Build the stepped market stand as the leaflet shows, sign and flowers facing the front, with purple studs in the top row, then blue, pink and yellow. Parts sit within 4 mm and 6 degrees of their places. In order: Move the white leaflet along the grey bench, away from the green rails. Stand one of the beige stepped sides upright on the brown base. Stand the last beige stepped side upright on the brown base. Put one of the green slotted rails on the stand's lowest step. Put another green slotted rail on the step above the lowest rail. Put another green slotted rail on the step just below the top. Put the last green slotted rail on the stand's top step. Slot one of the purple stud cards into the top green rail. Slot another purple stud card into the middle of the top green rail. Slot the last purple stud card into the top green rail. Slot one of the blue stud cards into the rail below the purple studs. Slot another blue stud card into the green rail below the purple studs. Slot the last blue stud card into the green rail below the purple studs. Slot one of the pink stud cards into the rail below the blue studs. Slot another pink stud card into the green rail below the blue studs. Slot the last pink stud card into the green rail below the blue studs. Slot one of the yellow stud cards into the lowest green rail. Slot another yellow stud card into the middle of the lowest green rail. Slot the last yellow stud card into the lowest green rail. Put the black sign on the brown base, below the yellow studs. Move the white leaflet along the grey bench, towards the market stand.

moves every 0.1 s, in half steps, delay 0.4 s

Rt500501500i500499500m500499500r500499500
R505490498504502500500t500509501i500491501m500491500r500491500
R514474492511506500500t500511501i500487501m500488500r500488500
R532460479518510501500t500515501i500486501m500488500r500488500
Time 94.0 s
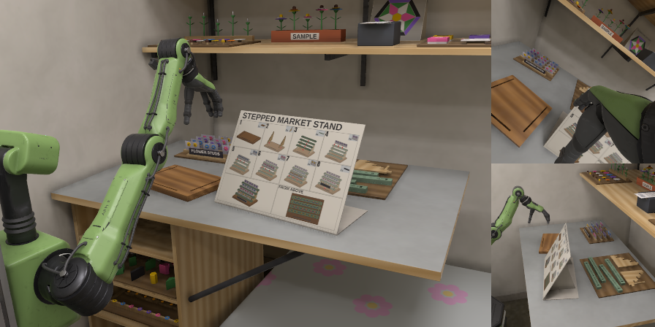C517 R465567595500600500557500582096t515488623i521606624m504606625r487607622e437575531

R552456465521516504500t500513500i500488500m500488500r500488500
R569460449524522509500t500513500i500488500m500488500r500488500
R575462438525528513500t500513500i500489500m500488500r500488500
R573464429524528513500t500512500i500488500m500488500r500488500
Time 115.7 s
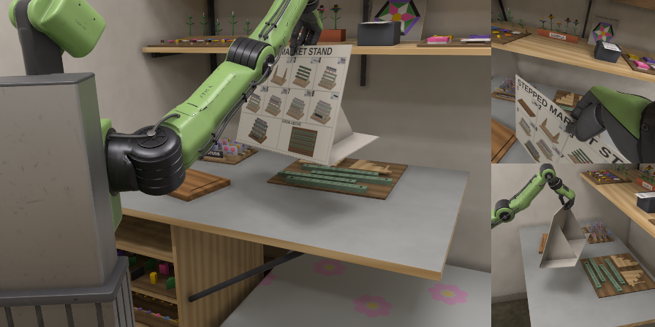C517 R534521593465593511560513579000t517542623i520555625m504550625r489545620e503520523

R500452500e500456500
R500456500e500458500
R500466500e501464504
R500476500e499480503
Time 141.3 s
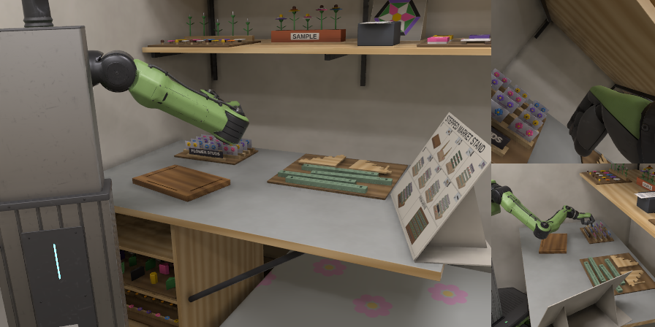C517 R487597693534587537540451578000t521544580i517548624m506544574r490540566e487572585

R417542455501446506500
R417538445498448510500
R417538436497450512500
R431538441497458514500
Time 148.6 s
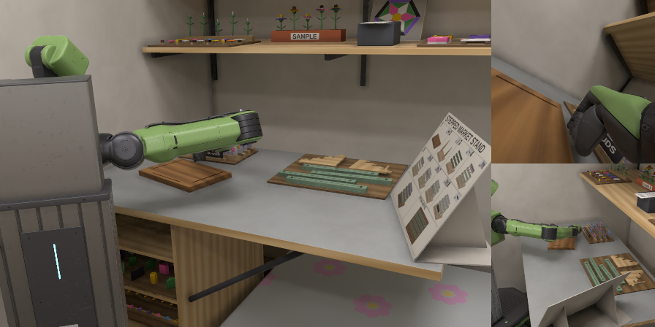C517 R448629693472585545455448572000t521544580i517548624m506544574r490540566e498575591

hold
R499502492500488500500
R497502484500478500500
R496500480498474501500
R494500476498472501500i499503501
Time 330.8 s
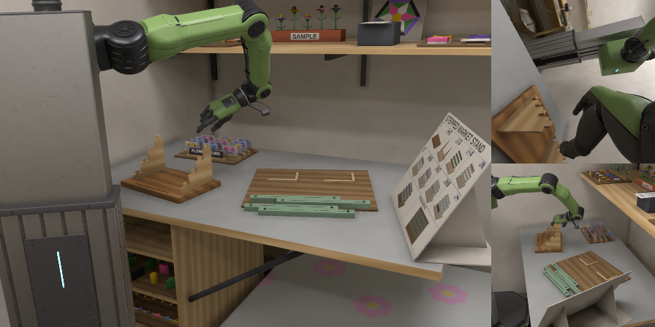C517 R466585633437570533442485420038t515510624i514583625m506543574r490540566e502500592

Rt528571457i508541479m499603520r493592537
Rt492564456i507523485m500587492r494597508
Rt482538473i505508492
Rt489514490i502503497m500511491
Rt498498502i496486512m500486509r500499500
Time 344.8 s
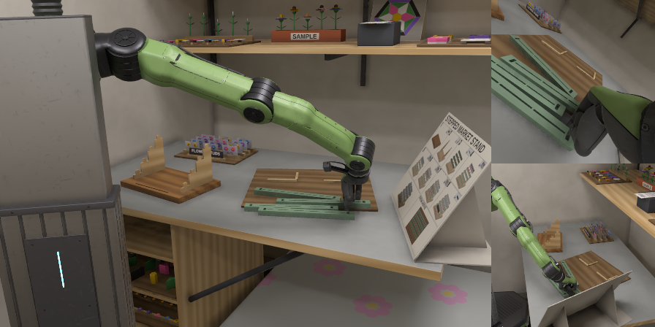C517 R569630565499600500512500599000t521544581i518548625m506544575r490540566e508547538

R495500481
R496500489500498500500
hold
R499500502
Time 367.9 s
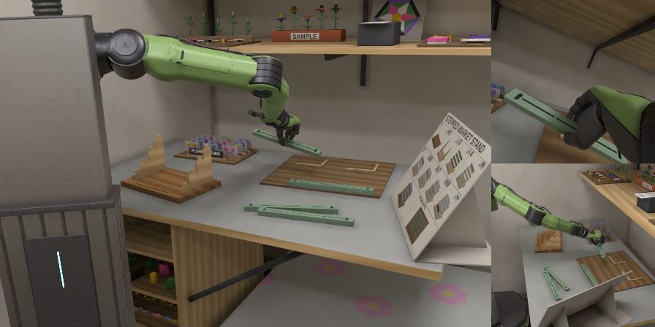C517 R533604664503590544560463571022t515527624i524564625m507565626r490539561e512535561

R501498498 B486500475
R505498493 B476501461
B468501453
B465501449
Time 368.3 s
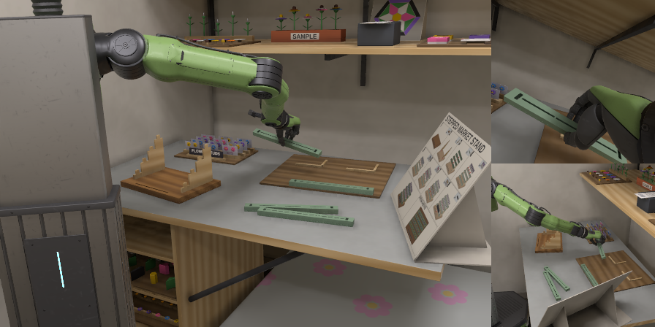C517 R533604664503590544560463571022t515527624i524564625m507565626r490539561e512536560

R498496499500500500500 B464501446
B467501448
B472500457
R498500502 B481500471
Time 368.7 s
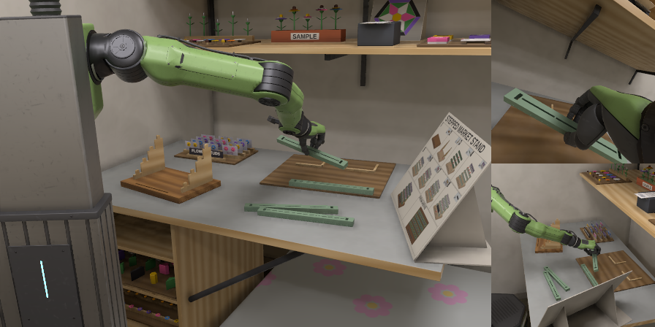C517 R554604628509590544570463561022t515527624i524564625m507564626r490539561e515536535

B491499487
R495502510 B498499501
B501499513
B501499525
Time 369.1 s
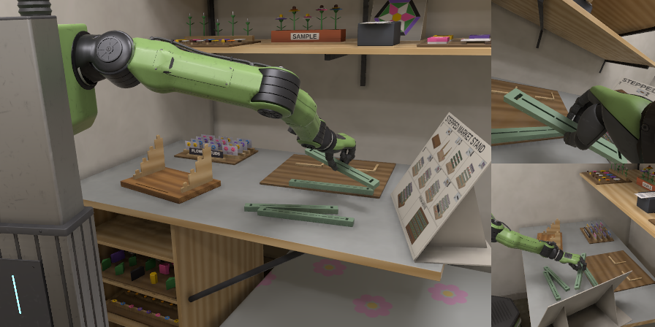C517 R568604587516589542579463549022t515527624i524564625m507564626r490539561e515535499

R498498500500498500500 B500499536
B499499548
B498499558
R497498504 B498499566
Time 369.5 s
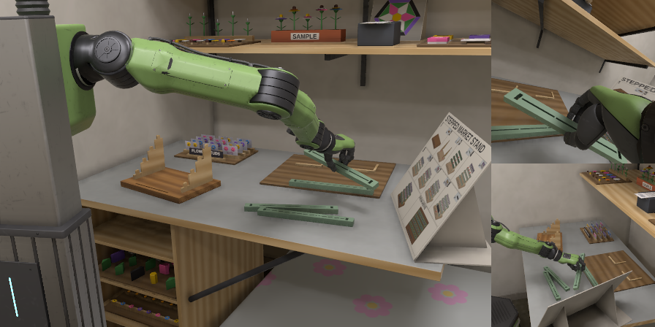C517 R566604591515590542578463551022t515527624i524564625m507565626r490539561e515536496

B499499572
B499499575
B498499576
B498499574
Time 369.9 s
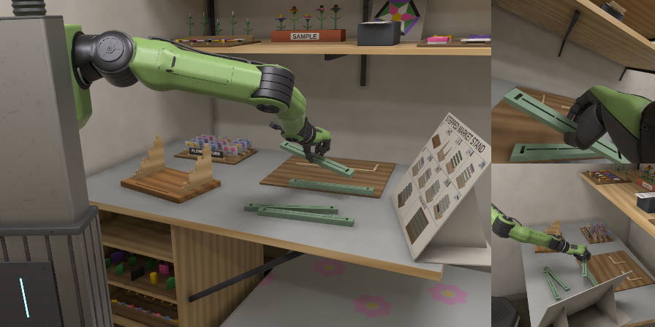C517 R549604617508590544569463563022t515527624i524564625m507564626r490539561e514536513

B498499570
B498499565
B499499558
B499499547
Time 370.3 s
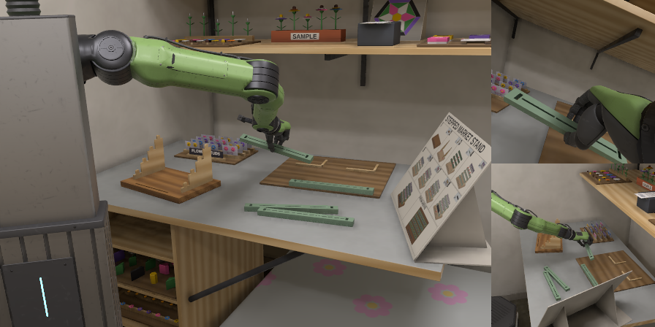C517 R518604650498590544553463577022t515527624i524564625m507565626r490539561e508535541

R500500500 B499499536
R501500498 B500499524
R504500498 B500499512
hold
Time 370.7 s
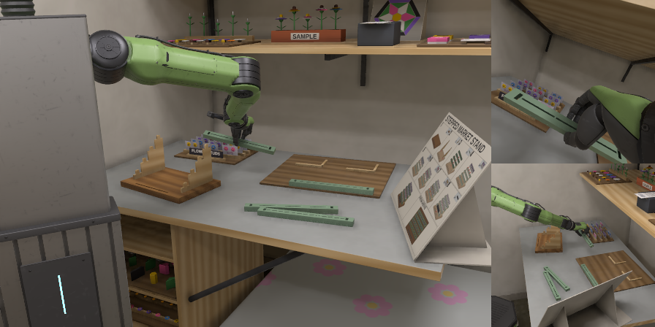C517 R488604671490590543537463585022t515527624i524564625m507565626r490539561e498535564

hold
R499482501500502497500 B500500500
R489466506498506496500e497442527
R458464504497504500500
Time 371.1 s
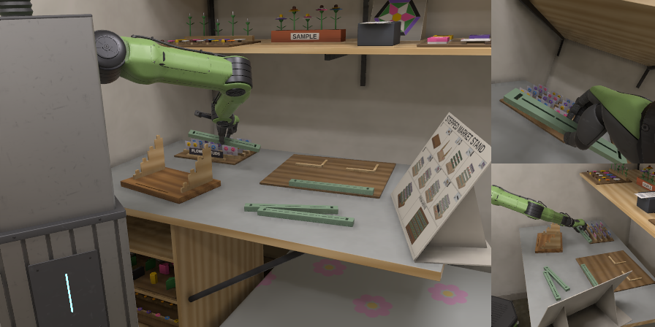C517 R477604677487590542532463587022t515527624i524564625m507565626r490539561e492535572

R428470495500502506500
R407476479508510515500
R403482460512520522500
R404482450512526525500
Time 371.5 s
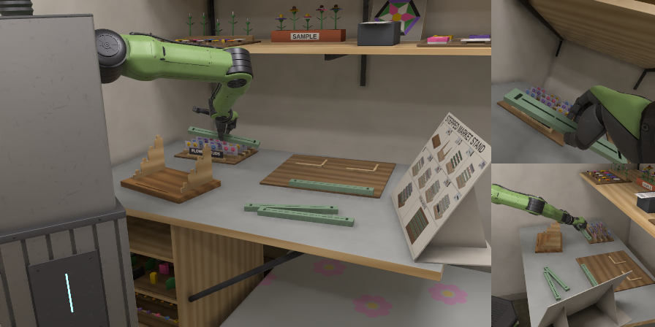C517 R476600677489590542533463587022t515527624i524564625m507565626r490539561e492530574

R405482449509528522500
R407484447502526518500
R408484443495524514500
R412486436486520512500
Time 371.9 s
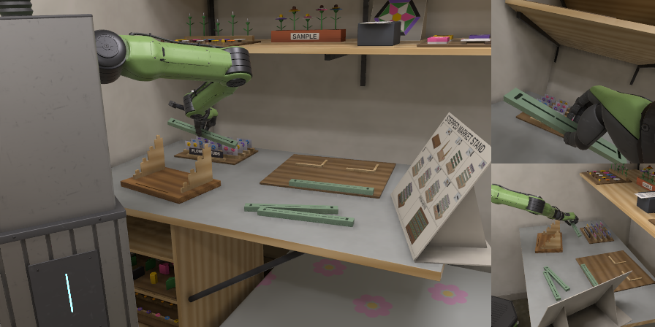C517 R456595672483586549547463581022t515527624i524564625m507565626r490539561e492529575

R417494427478516509500
R428512419468508502500
R442530415459502494500
R467552419454496487500
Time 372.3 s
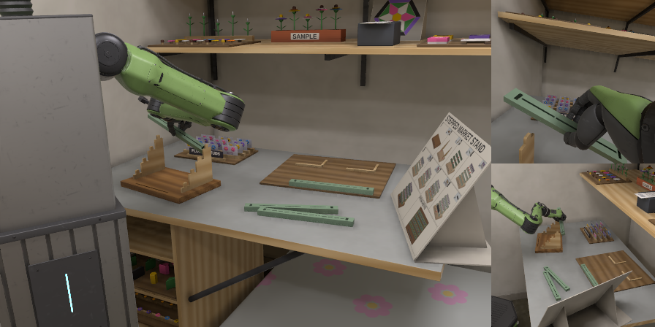C517 R435591659482584552566471570022t515527624i524564625m507565626r490539561e485558567

R491570431456490483500
R511570450464490483500
R519558468476492485500
R516540483486496492500
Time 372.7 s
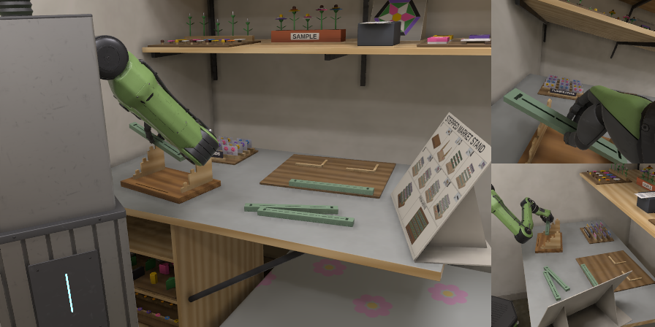C517 R421595641484594530570489571022t515527624i524564625m507565626r490539561e466580565

R508526491493498496500
R503512497
hold
hold
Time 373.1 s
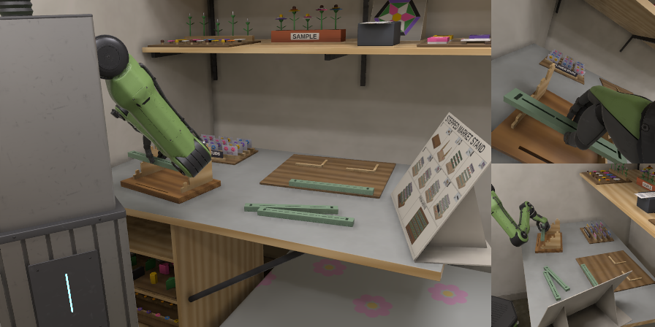C517 R424609630495600507564498577022t515527624i524564625m507565626r490539561e461586560

R503502500
R503506500
hold
hold
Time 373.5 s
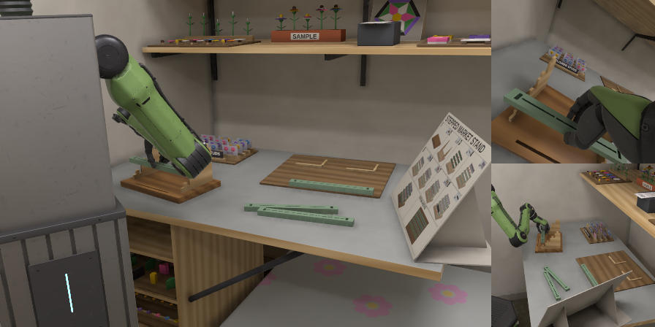C517 R425611629496600505564499577022t515527624i524564625m507565626r490539561e461587558

hold
R500504500
R500516500e497518503
R500530500e497534503
R499534499e496540504
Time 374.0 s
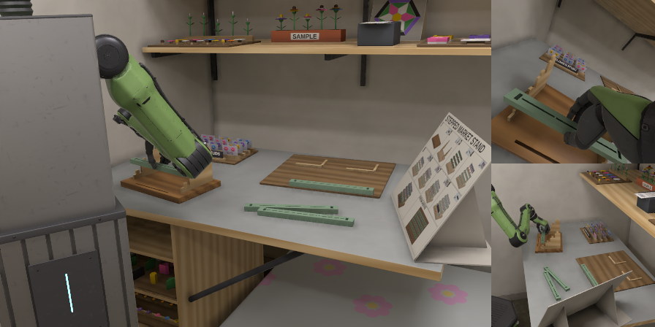C517 R425612629496600505564499577022t515527624i524564625m507565626r490539561e462587557

R499524499e497528503
R500510500
hold
R500500500
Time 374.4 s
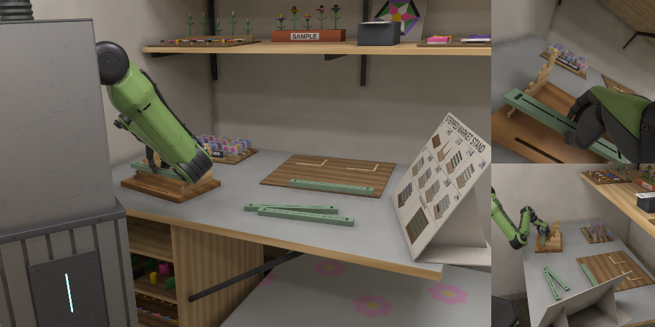C517 R425617629496600505564499577022t515527624i524564625m507565626r490539561e462590557

hold
hold
R500498500
R500490500e497492503
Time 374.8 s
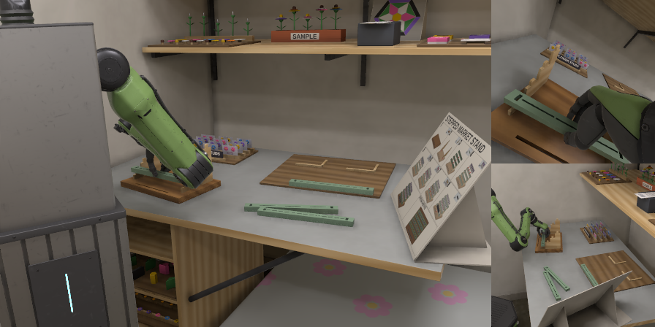C517 R425619629496600505564499577022t515527624i524564625m507565626r490539561e462594558

R500482500e497482503
R499482499e497480500
R499490499e497490500
hold
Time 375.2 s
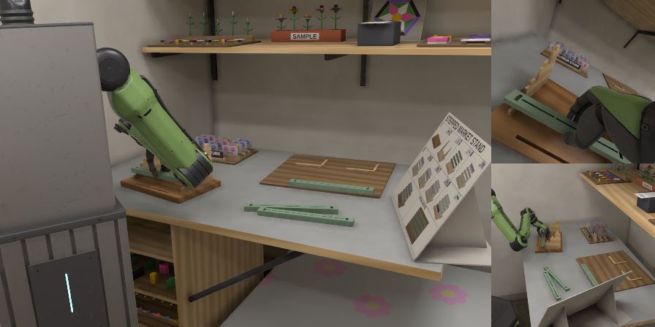C517 R425619629496600505564499577022t515527624i524564625m507565626r490539561e462594558

hold
R500486500499502499500
R500474500500502497500
R500480500
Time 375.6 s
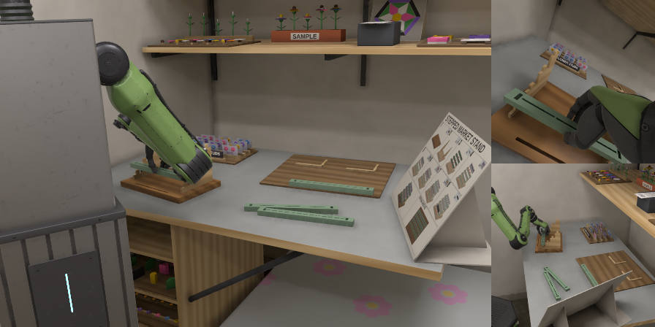C517 R425616629496600505564499577022t515527624i524564625m507565626r490539561e462591558

R500492500
hold
hold
hold
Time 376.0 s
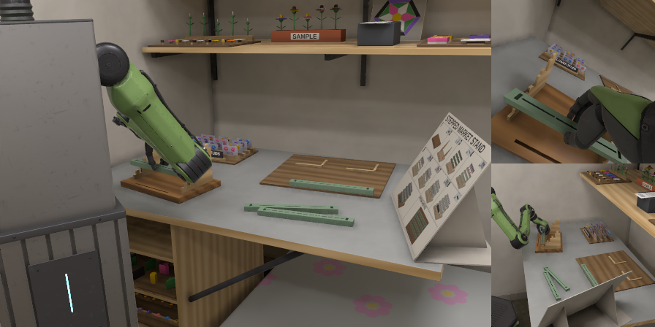C517 R425613629497600505565498576022t515527624i524564625m507565626r490539561e461591559

R499510499e501508499
R499524499e501524499
R500534500e500534500
R500530500e500532503
R500516500e499520501
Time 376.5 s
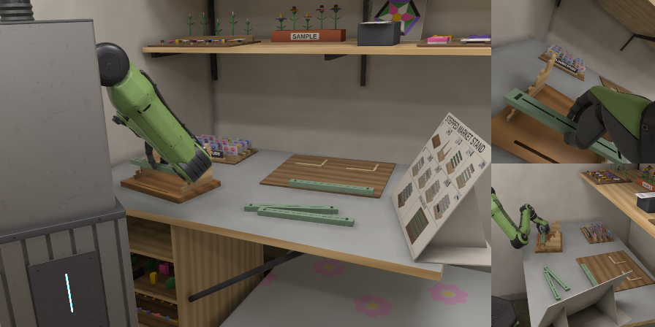C517 R425612629497600505565498576022t515527624i524564625m507565626r490539561e461590560

hold
hold
hold
hold
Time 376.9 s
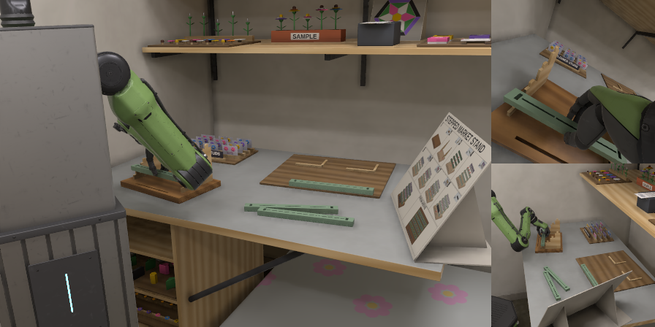C517 R425619629497600505565498576022t515527624i524564625m507565626r490539561e461596559

R500502500
R500508500e500510500
R500516500e500518500
R500516500e500518500
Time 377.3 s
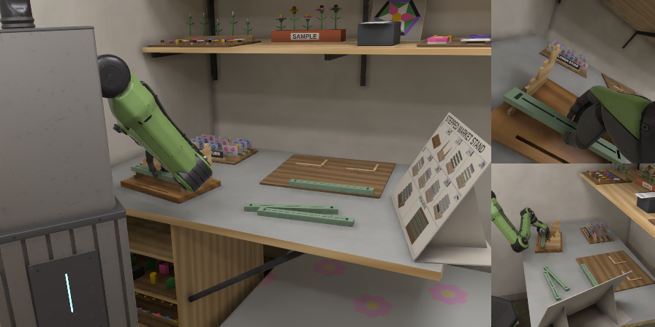C517 R425619629497600505565498576022t515527624i524564625m507565626r490539561e461597560

Re500510500
hold
hold
Rt500506499r500499500
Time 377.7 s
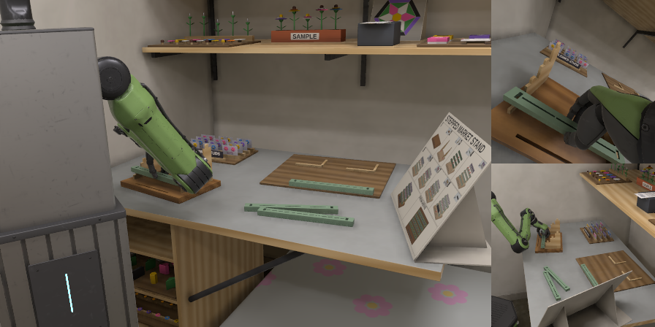C517 R425621629497600505565498576022t515527624i524564625m507565626r490539561e461599559

Rt500503500i500498500m500499500
Rt500499500i500501500m500501500r500501500
Rt500498500i500502500m500502500r500501500
R500502500t500497500i500503500m500503500
Rt500497500i500504500m500504500
Ri500504500m500504500
Rt500499500i500503500r500500503
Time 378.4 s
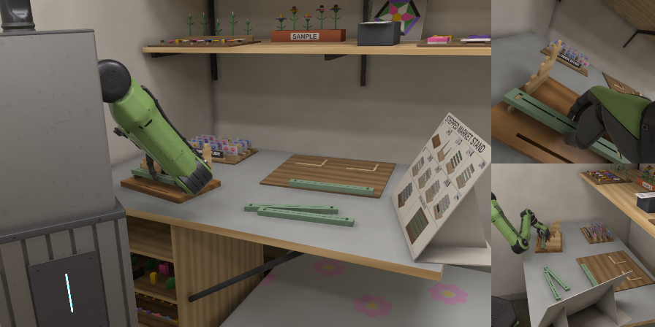C517 R425622629497600505565498576023t515526624i524564626m507565626r490538561e461600560

Rr500501504
Rr500501504
Ri499501500
hold
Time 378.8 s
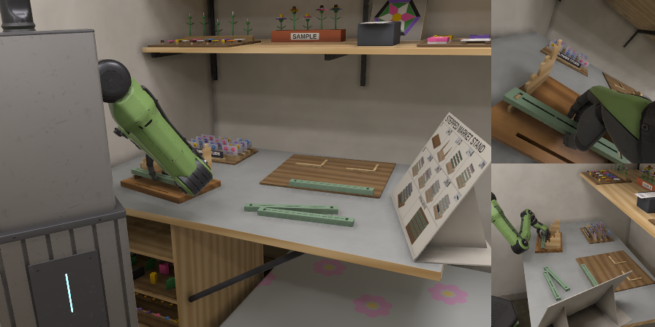C517 R425622629497600505565498576031t514523624i524568625m507569626r490539561e461600559

Rr500500501
hold
R500494500
R500480500e500482500
